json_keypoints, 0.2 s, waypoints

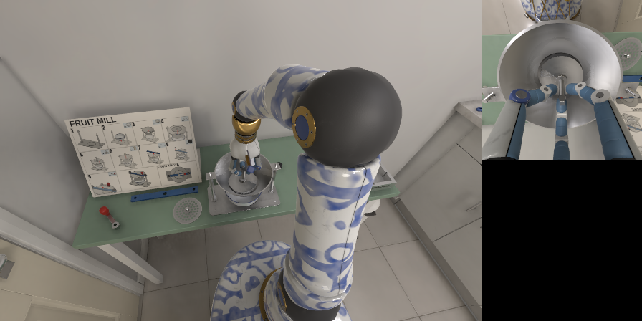R 439 46 988, 1 3 -100, 53 85 3, 17, tips 0 -17 146, 15 8 147, -14 8 147. Base. Head -11 50. Camera 16 137 1548, 63 -12 -77, -19 -98 0
{"arm": {"points": [437.7, 42.9, 1107.5, 429.1, 30.4, 987.0, 448.8, 61.8, 988.0], "thumb": [0.0, -16.7, 146.2], "index": [14.8, 8.0, 146.7], "middle": [-14.2, 7.8, 146.6]}, "base": [0.0, 0.0, 0.000], "head": [-0.190, 0.873]}

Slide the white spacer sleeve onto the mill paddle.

{"arm": {"points": [437.7, 42.9, 1107.5, 426.8, 26.8, 986.9, 451.0, 65.5, 988.2], "thumb": [0.0, -19.8, 146.2], "index": [17.9, 10.0, 146.8], "middle": [-17.3, 9.9, 146.8]}, "base": [0.0, 0.1, 0.000]}
